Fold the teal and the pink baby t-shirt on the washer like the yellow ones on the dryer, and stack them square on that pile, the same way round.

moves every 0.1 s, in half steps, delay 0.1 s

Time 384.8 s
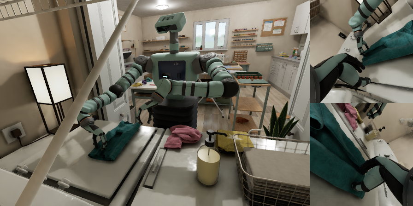C520 R429609398503597475587485454035t513516605i518563606m503563605e434565484 L483587414489598482591517537026t513480605i518441605m503441605e583550418

hold
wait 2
R503498503
hold
R503498503
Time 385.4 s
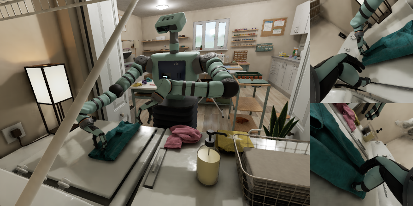C520 R429610398507596473587481454035t513516605i518563606m503563605e434564483 L483587414489598482591517537026t513480605i518441605m503441605e583550418

R503498503
R503500503
hold
hold
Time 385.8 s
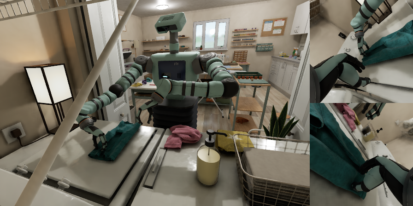C520 R429611398507596473587481454035t513516604i518563606m503563605e435564483 L483587414489598482591517537026t513480605i518441605m503441605e583550418

R503498500
Rt500499500
R503498503
hold
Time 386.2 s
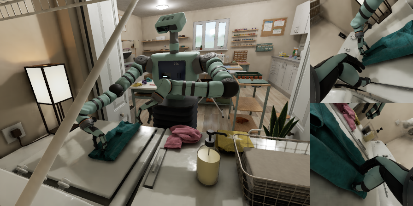C520 R429611397507596473587481454035t513516604i518563606m503563605e435564482 L483587414489598482591517537026t513480605i518441605m503441605e583550418

hold
R504488505t500502500i500497500m500498500
R504478505t500503500m500499500
R503472507t501511498i499493498m500497499
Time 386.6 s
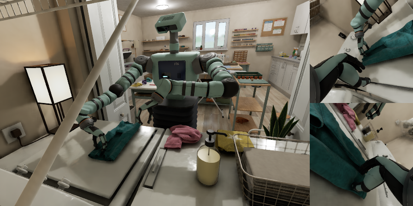C520 R429610397506596473587482454034t512516604i518563606m503563605e435564483 L483587414489598482591517537026t513480605i518441605m503441605e583550418

R505468509502502499500t500502500i500498500m500499500
R505466509t500498500i500501500 L503496503
R505466509m500500501
R506470511
